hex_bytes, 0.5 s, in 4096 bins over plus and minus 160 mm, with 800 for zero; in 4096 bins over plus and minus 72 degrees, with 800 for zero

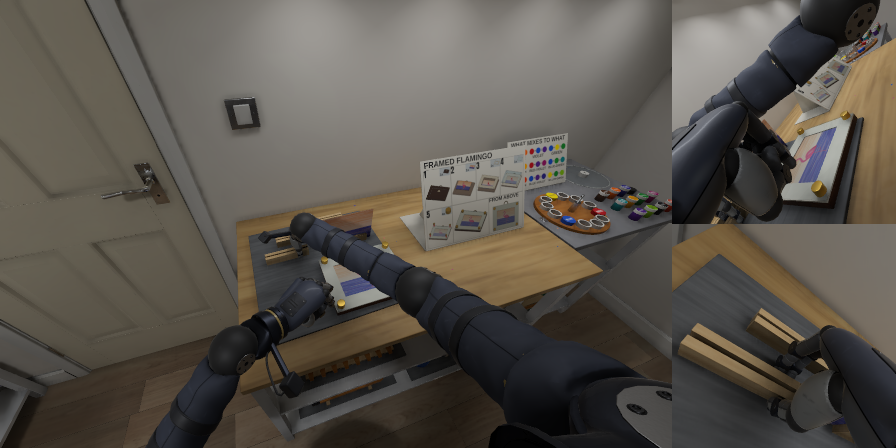R -123 618 561, 0 100 1, -29 -1 96, 19, tips 14 30 124, 24 63 126, 7 64 126, -10 42 56, -22 42 51. L -14 505 299, 40 81 43, -54 59 -60, 0, tips 21 -44 80, 17 -48 124, 6 -43 75, -10 -40 66, -22 -39 60. Base. Camera 645, 0 67 75, 100 0 0

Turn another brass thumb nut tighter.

80571F7F2800800800F448008008008008008008008008008068137F8800800800800800800800800800FFF800800800800800800800800800800800800800800800800800800
